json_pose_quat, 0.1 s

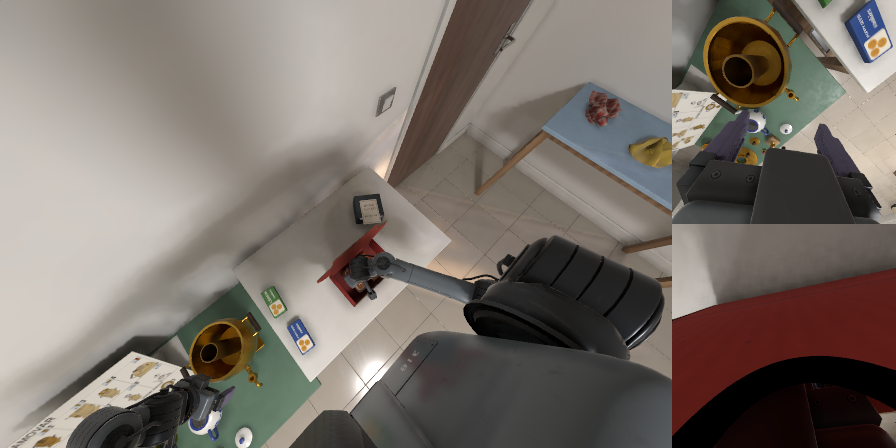R 247 -191 34, 0 0 -100, -3 -100 0, 56. L 300 340 211, 0 0 -100, -86 -50 0, 94. Base. Head -43 68. Camera 202 -39 964, 27 -26 -93, -68 -73 0
{"right": {"position": [0.247, -0.191, 0.034], "rotation": [0.001, 1.000, -0.017, 0.001], "gripper": 0.056}, "left": {"position": [0.300, 0.340, 0.211], "rotation": [0.000, -0.867, 0.499, 0.002], "gripper": 0.094}, "base": [0.000, 0.000, 0.000], "head": [-0.752, 1.186]}

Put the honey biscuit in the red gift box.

{"right": {"position": [0.247, -0.191, 0.023], "rotation": [0.000, 1.000, -0.017, 0.002], "gripper": 0.052}}
